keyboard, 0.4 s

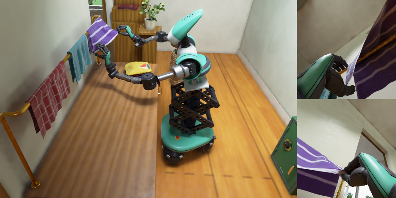R -242 572 1713, -100 2 7, -2 -100 0, 0, tips 16 41 124, 21 52 126, 4 48 126, -13 47 122, -28 49 109. L -360 618 1447, -85 -52 7, -52 85 2, 57, tips 15 -11 125, 21 -83 125, 4 -83 126, -12 -83 122, -28 -85 109. Base. Camera 1737, 1 59 81, 100 -2 0

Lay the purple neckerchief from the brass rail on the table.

L> d1 r20
